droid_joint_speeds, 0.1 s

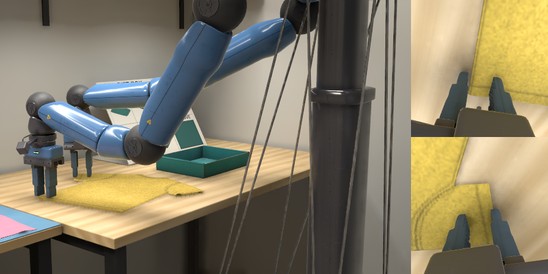R joints -25 54 33 0 -87 -101, 651 49 18, 0 -1 -100, 80 59 0, 30. L joints 5 25 84 0 -110 -91, 578 262 18, 0 0 -100, -100 -7 0, 30. Torso joints 597. Base. Camera -564 1299 414, 52 -84 -17, -85 -53 0

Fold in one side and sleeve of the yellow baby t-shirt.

[0.00, 0.07, -0.19, 0.00, 0.12, 0.00, 0.68, 0.00, 0.00, -0.05, 0.00, 0.05, 0.00, 0.68, 0.000, 0.000, 0.000, 0.00]
